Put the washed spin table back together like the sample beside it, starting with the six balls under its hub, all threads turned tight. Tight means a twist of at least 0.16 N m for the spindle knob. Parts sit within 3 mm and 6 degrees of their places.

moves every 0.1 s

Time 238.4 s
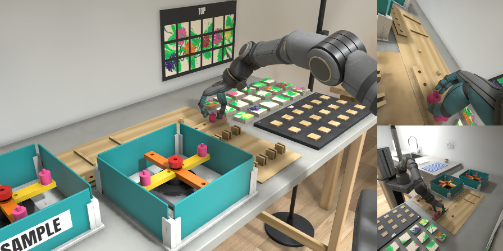C526 R518609500500600500407500536029t513518604i520561605m505560605e572544423

Rt500504500i500496500m500495500
R500501500t500503500i500496500m500495500
Rt500503500i500496500m500495500
R500500500t500503500i500496500m500495500
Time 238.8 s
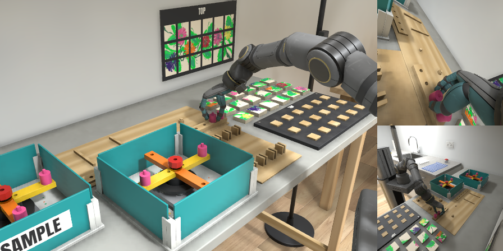C526 R518610500500600500407500536020t513522604i520556605m505554605e572545423

Rt500503500i500496500m500495500
Rt500498500i500496500m500501500
Rt499500500i500499500m500499499
Rt500505499i499498499m500497498
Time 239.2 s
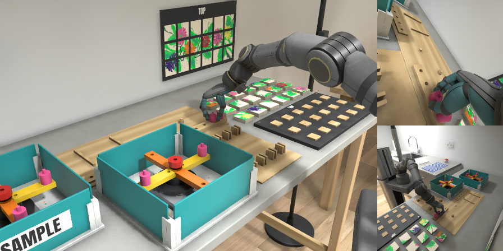C526 R518610500500600500407500536019t513522604i520553606m505553605e572545423

Rt501511498i499496499m500494498
hold
hold
Ri499495498m500494498
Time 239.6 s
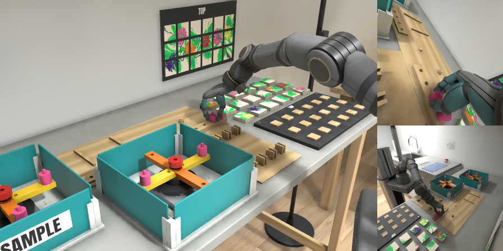C526 R518610500500600500407500536016t513524604i520553606m506552605e572545423

R500494500t500508498
R500485499
R497470494500498500500
R491457484500494500500
